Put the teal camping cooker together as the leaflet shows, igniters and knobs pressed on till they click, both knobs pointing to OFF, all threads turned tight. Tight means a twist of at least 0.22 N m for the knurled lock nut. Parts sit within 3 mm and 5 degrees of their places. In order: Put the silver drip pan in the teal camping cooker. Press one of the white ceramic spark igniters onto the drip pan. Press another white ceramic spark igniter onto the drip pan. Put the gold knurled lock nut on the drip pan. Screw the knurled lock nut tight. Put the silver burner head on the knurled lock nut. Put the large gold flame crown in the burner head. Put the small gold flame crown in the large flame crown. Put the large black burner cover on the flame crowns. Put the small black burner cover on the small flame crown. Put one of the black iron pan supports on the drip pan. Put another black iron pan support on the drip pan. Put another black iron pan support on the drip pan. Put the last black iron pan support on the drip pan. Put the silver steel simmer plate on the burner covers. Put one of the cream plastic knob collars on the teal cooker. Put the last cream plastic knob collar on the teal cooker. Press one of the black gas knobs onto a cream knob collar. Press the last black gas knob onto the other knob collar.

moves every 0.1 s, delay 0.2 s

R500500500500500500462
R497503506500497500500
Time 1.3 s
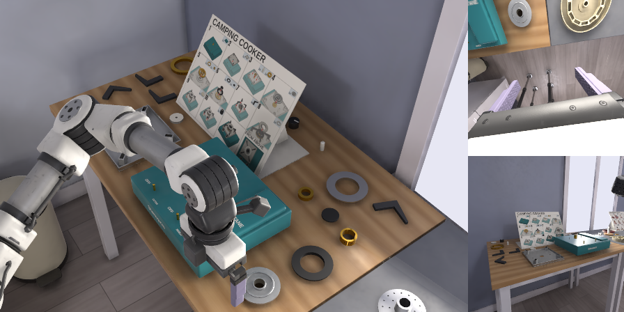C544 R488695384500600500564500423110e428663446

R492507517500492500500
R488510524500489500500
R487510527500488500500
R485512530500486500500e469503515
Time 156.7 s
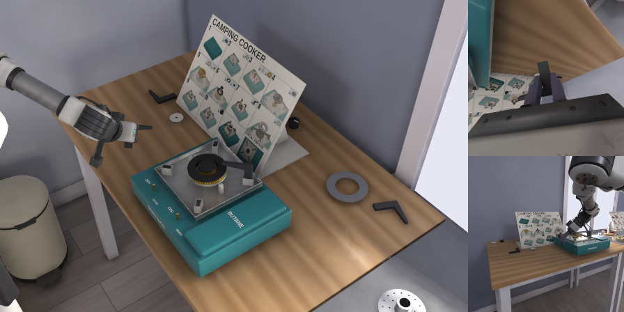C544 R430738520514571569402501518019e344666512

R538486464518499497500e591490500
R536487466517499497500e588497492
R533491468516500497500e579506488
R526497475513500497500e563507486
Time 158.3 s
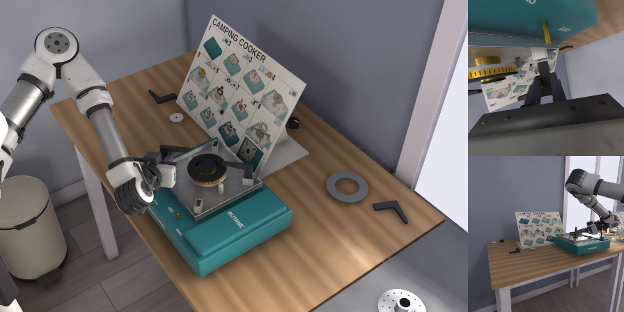C544 R453735499515538591401499517019e400666508

hold
hold
hold
R499504499500500500500
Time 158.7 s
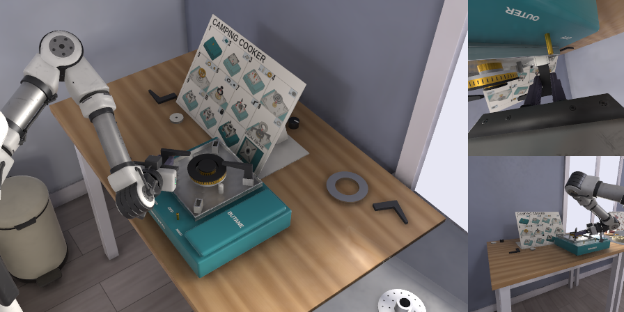C544 R453737499515538591401499517019e401667508

R499508499
R500511500
R500510500
R499506500
R499502500500500500512
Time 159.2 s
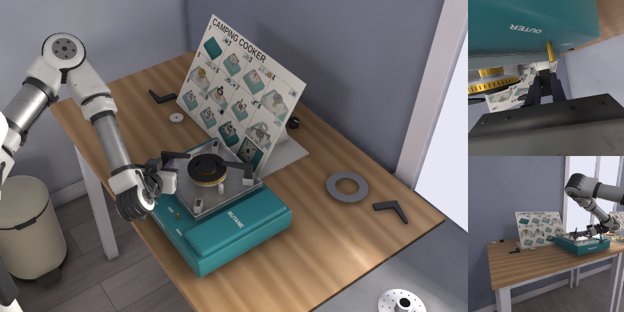C544 R453740499515538591401499517019e403670509

hold
hold
hold
hold
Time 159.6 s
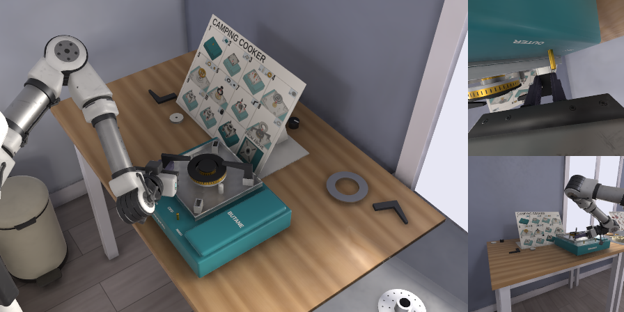C544 R453741499515537591401499517028e403670509

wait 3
R501500499
hold
R501500500
hold
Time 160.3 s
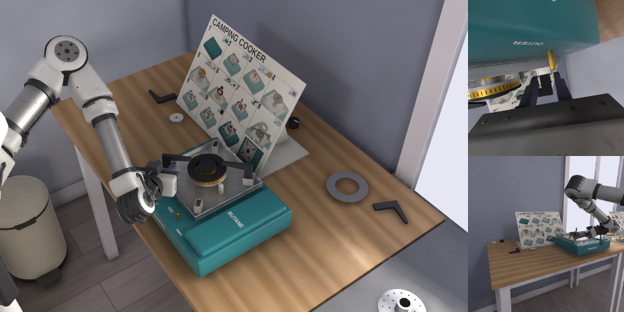C544 R453741499515538591401499517031e403670509

hold
R498494492e508487492
R497488484499500500500e512478486
R498484483496500501500e503478491
R498484488492500502500e488483499
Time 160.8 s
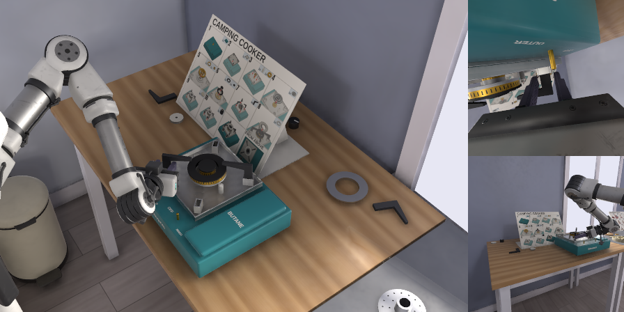C544 R453741498515538591401499517031e404669508

R498482495487500503500
R498481501483500504500
R498482514482503504500e441489516
R498485528483507504509e428504521
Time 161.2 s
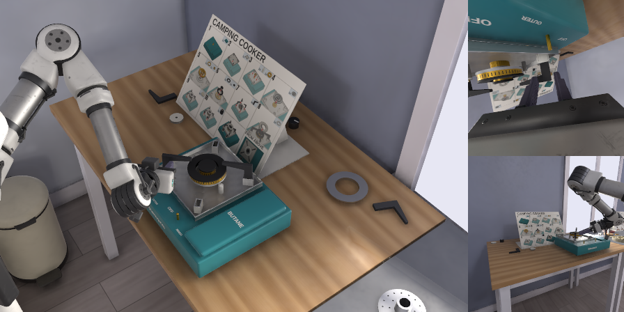C544 R452734493515548587402499517031e400660506

R497490543487510503500e421513519
R496494552491512502500e422525515
R495497556494513502500e428525508
R495500557495513502500
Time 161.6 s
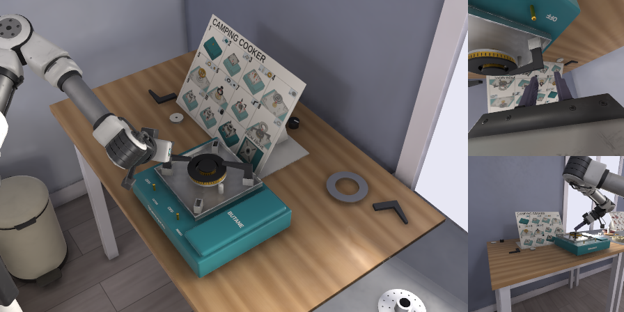C544 R451727506519569570404499528040e365663514

R496501557497513501500
R495501556497513501500
R495502556497513502500
R495502556497513502500
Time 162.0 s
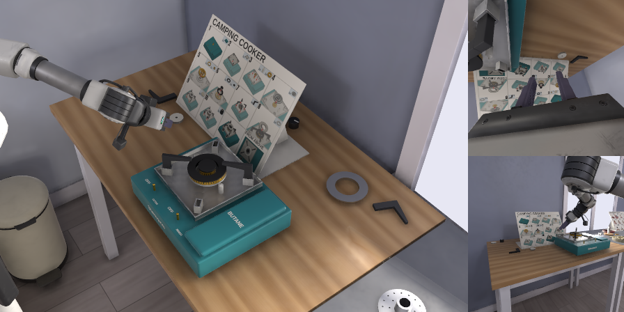C544 R449727529530574560411499545040e343669513

R495502555497513502500
R494502555497513503500
R495502556497513503500
R495502556497514503500
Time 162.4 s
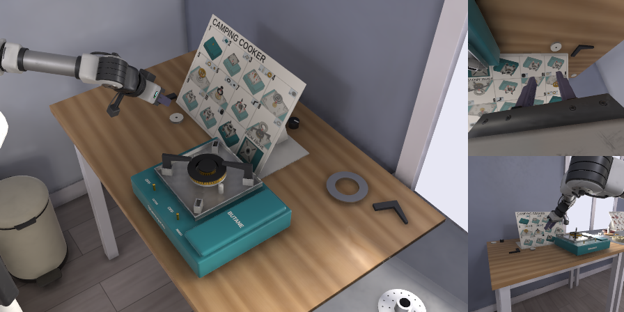C544 R446727552538578550421499561040e335673511

R495502555497514503500
R495503555498513502500
R495508554499512501500
R495514551500512499500
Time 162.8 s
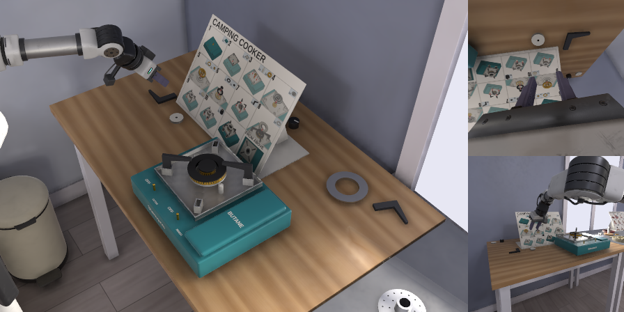C544 R444727573543581540432500573040e336677513

R497522542503510497500
R499530531505507494500
R501536518507504490500
R502539508507502488500
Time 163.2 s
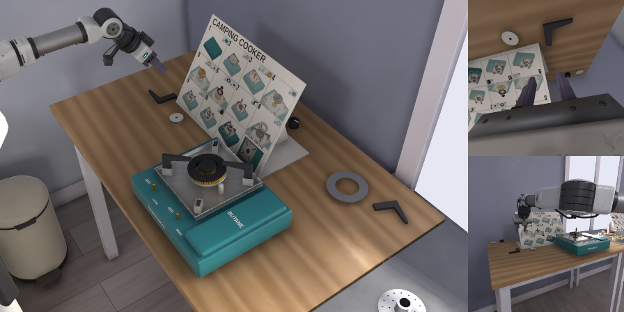C544 R441734595551579533446500584040e344692517

R503540502508501488500
R503539500507501489500
R502535500505500491500
R501528499503500494500
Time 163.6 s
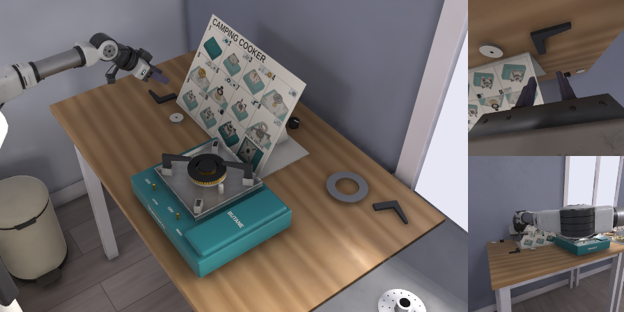C544 R442750599564566539448500586040e339709514

R501515499
R500505500
hold
hold
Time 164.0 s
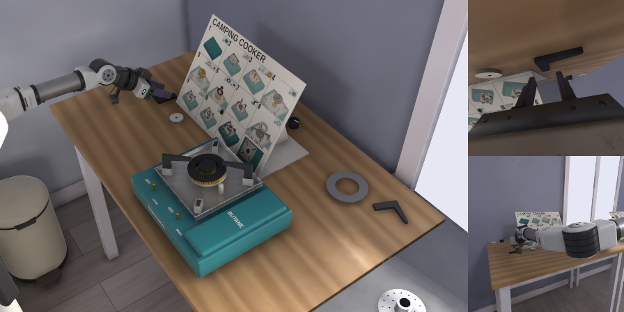C544 R442760599569560541448500586040e338715512

R500506500
R500512500
R500516501501499500500
R499514501
R499508500
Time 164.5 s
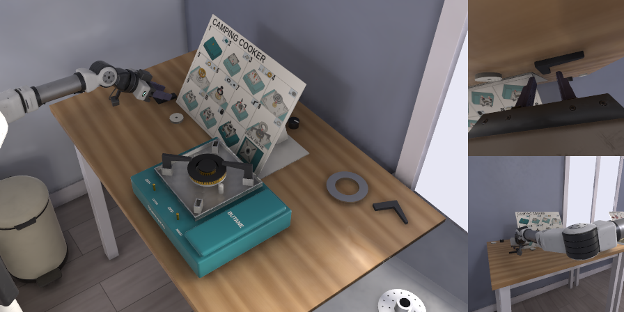C544 R442763599568560541448500586040e339717512

R500503500
hold
R500502500499500501460
hold
hold
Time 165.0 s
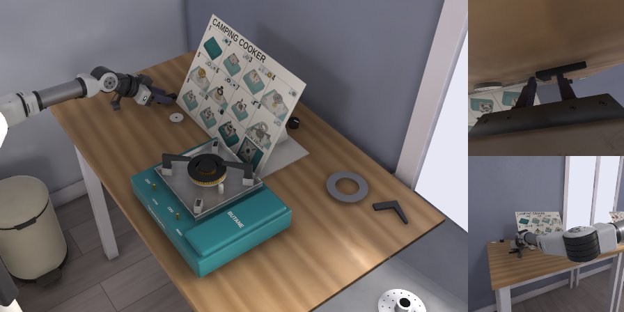C544 R442765599568560542448500585040e339718511

R500502500500500500500
hold
hold
hold
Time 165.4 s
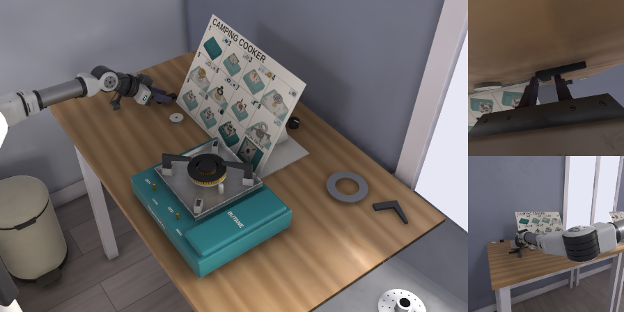C544 R442765599568560542448500585024e339718512

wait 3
R500491500
R500479500
R500465500500501501500
R500458499499501502500
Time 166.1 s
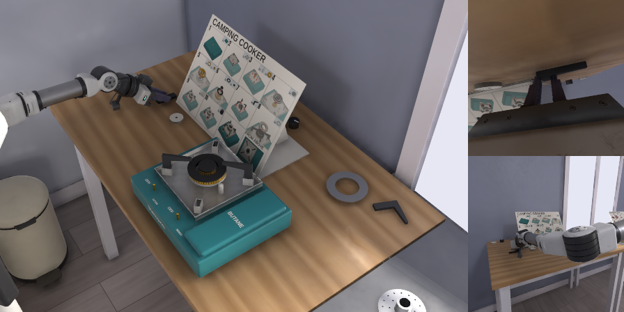C544 R442763599568560542448500585019e338716512

R501451498498501503500
R501448495498502504500
R503446488497504506500
R505449481496504508500
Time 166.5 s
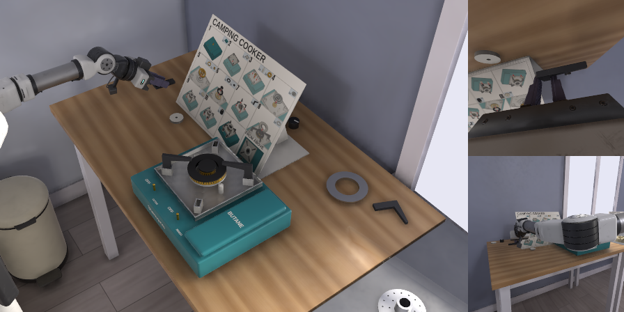C544 R442745598566563540449500586019e337704514

R508455471495505510500
R510464462494507513500
R512477453493508515500
R514489447493508516500
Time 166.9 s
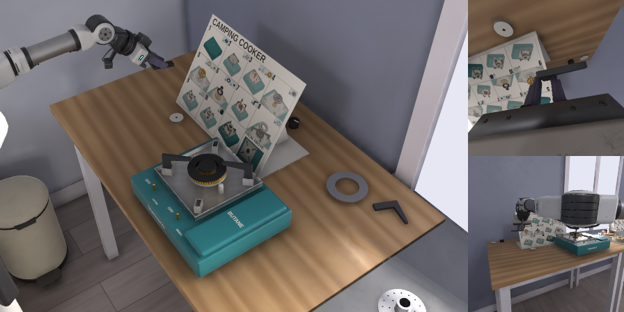C544 R444727591562572533454499589019e338692515

R514498445493508517500
R514501444493508517500
R513502444494508517500
R513502444495508517500
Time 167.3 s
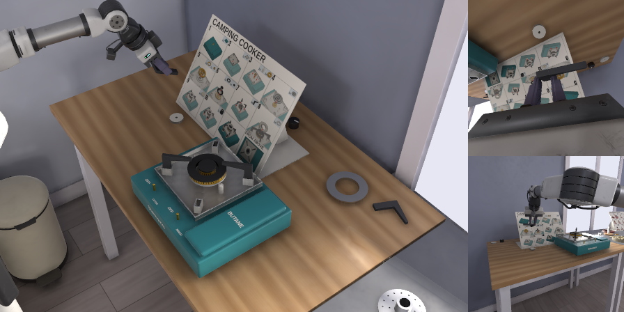C544 R451721567545588517465499594019e346676516

R514502444495508517500
R514502444496508518500
R514501444496509518500
R513500444497509518500
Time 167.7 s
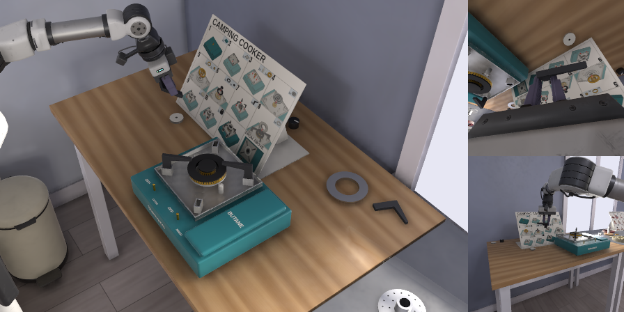C544 R457722544523597506476500597019e359668515

R513500445497508518500
R513500446498508518500
R513499446498508517500
R513499446499508517500
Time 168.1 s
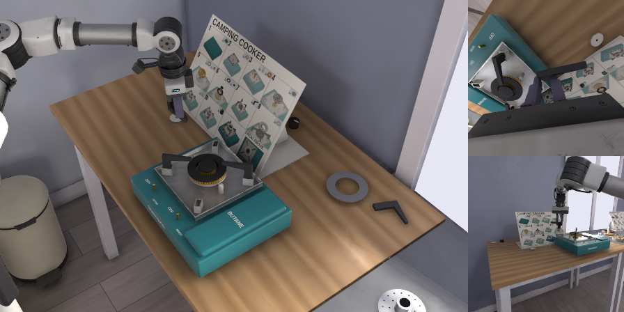C544 R462723524501600501487500599019e372663514

R513498447500508518500
R513499447500508518500
R513499447501508518500
R513499447501508518500
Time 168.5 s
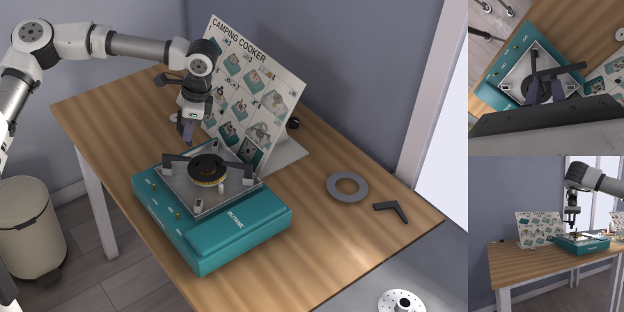C544 R468722499473596500500500600019e398660507

R513501449502508517500
R512505453502507516500
R509515464502506513500e538512474
R506524476501504509500e528508478
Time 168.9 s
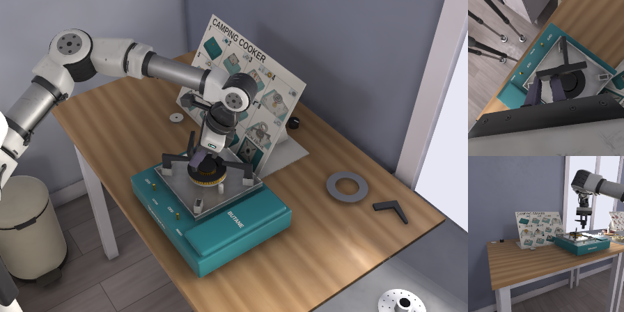C544 R474722477450586506512500599019e420663496

R503528489501502505500e516507487
R501524497
R500515500
hold
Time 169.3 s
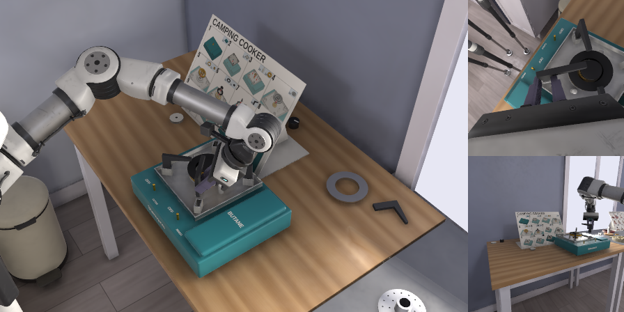C544 R476731469441580510517500599019e428666490

hold
hold
R499500499499500500500
R498500498499500499500
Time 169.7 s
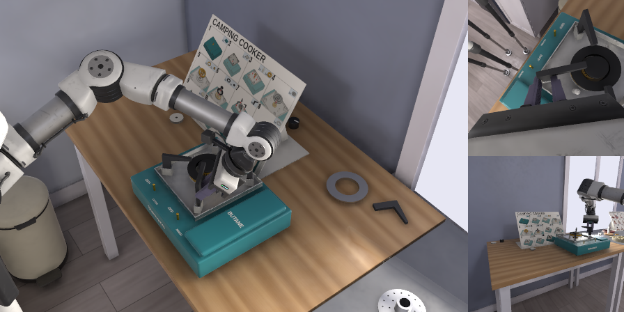C544 R476734469441580510517500599019e428668490

R498500498
R499501499
R500505500
R500508500
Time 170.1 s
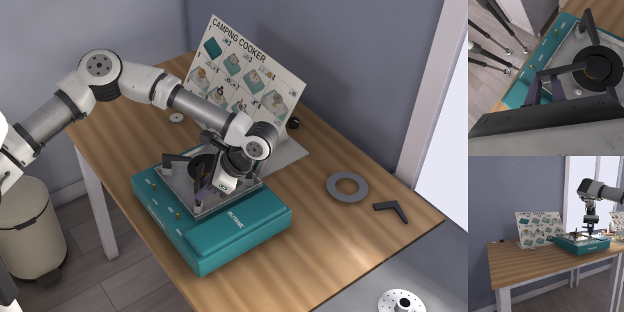C544 R476735468441581510517501599019e427668491

R500506500
hold
hold
hold
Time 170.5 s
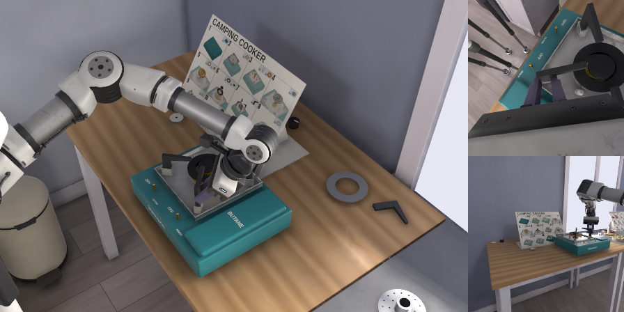C544 R476737468441580509517501599019e428669491

R500504500
R500509500
R500511500
R500509500
R500506500
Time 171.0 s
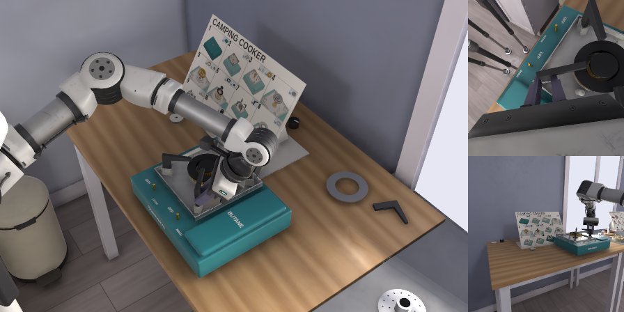C544 R476740468441580509517501599019e428671491

R500503500500500500512
hold
hold
hold
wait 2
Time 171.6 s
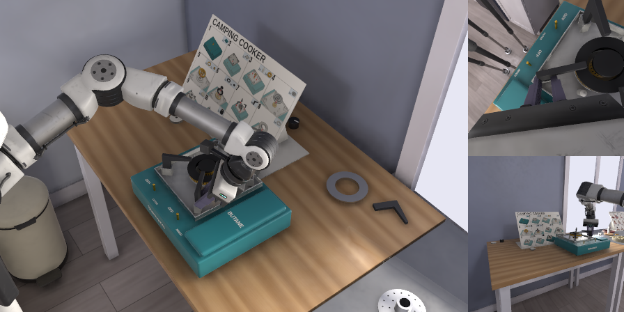C544 R476742468441580509517501599019e428671491

hold
hold
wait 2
R508494498
R515490497
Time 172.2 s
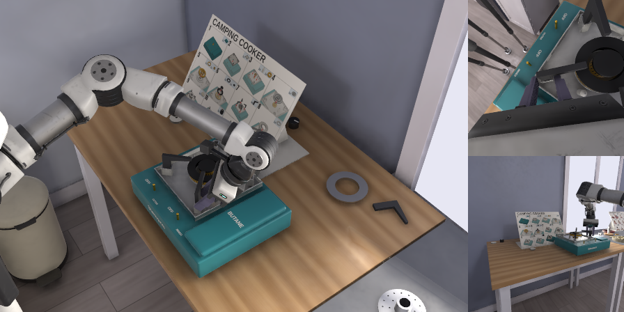C544 R476742468441580509517501599031e428671491

R516489496499500497500
R512493498499500494500
R508497499498500489500
R506500499497500486500
